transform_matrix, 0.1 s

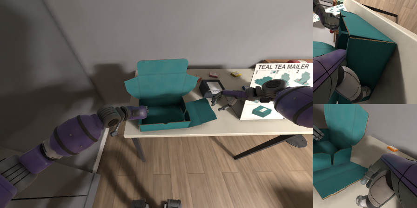R 528 -337 68, -15 38 -91, 78 62 13, 26, tips 15 27 124, 21 67 125, 4 67 125, -13 68 122. L 515 91 26, 67 7 -74, -7 100 3, 4, tips 13 -38 123, 22 -57 125, 4 -57 123, -13 -57 121. Base. Head 0 50. Camera 166 0 519, 64 0 -76, 0 -100 0
right matrix: -0.614 0.775 -0.149 0.528 0.688 0.618 0.379 -0.337 0.386 0.130 -0.913 0.068; gripper: 0.026; thumb: 0.015 0.027 0.124; index: 0.021 0.067 0.125; middle: 0.004 0.067 0.125; ring: -0.013 0.068 0.122
left matrix: -0.741 -0.075 0.668 0.515 -0.036 0.997 0.071 0.091 -0.671 0.028 -0.741 0.026; gripper: 0.004; thumb: 0.013 -0.038 0.123; index: 0.022 -0.057 0.125; middle: 0.004 -0.057 0.123; ring: -0.013 -0.057 0.121
base: 0.000 0.000 0.000
head: -0.001 0.872

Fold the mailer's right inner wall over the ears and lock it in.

right matrix: -0.605 0.783 -0.146 0.524 0.695 0.609 0.381 -0.332 0.388 0.129 -0.913 0.046; thumb: 0.015 0.026 0.124; middle: 0.004 0.068 0.125; ring: -0.013 0.068 0.121
left matrix: -0.738 -0.076 0.671 0.516 -0.033 0.997 0.076 0.092 -0.674 0.034 -0.738 0.020; gripper: 0.000; thumb: 0.017 -0.065 0.110; index: 0.021 -0.042 0.118; middle: 0.004 -0.053 0.121; ring: -0.012 -0.053 0.120
